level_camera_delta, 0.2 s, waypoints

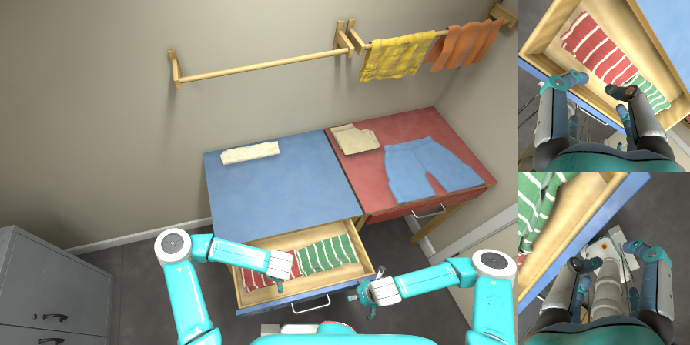R 318 1082 184, -3 99 12, 22 12 -97, 70, tips 0 -11 123, 43 0 123, 0 72 123, -37 0 124. L 10 986 256, -5 98 21, -22 -21 95, 71, tips 0 12 123, 36 0 123, 0 -73 123, -37 0 123. Base. Camera 1868, -4 83 56, 100 5 0

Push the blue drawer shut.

R503526489512500503501t500500500i500500500m500500500r500500500 L478491490503500501501t500500500i500500501m500501500r500500501 B500500500
